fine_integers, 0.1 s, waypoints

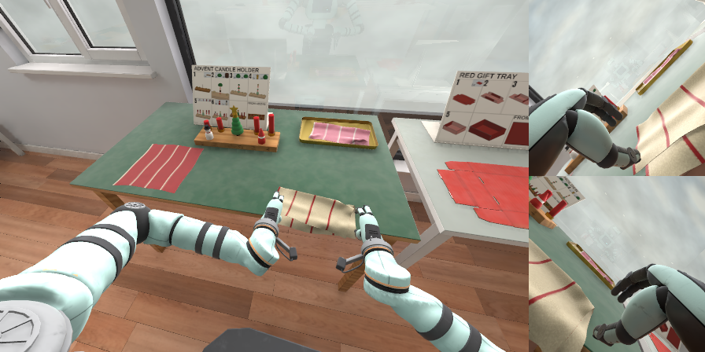R 511 -148 66, 60 2 -80, 80 3 60, 44, tips 12 11 105, 18 68 105, 3 68 105. L 503 90 66, 60 2 -80, -80 -3 -60, 44, tips 12 -11 105, 17 -67 105, 3 -68 105. Base. Head 15 38. Camera 154 22 588, 66 21 -72, 26 -97 -4
51053,-14758,6554,18222,18852,6367,4411,1217,1096,10452,1793,6770,10514,311,6763,10540,50276,9004,6624,-18807,18142,-6116,4357,1219,-1122,10468,1743,-6712,10535,345,-6765,10541,0,0,0,2629,6620

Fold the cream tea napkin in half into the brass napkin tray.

49726,-14861,5406,17419,18185,7332,4410,1237,1098,10450,1786,6781,10513,318,6698,10534,48729,8954,5380,-18072,17333,-6878,4366,1240,-1127,10467,1738,-6729,10534,350,-6758,10533,-81,-4,1,2650,6620
